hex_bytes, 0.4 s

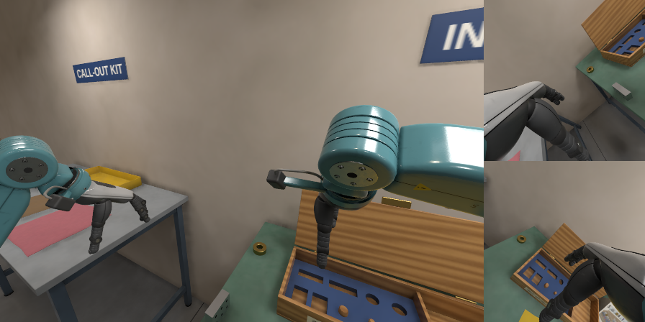R 154 242 293, 0 100 0, 45 0 89, 96, tips 15 -12 123, 21 106 124, 4 106 125. L -274 284 366, 0 100 0, -45 0 -89, 96, tips 15 12 123, 21 -106 124, 4 -106 125. Base. Head 27 18. Camera 576, 0 30 95, 100 0 0

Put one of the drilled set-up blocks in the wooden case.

7FA7F09298008008000008008008008008008008008008007FD819926800800800000800800800800800800800800800800800800800800
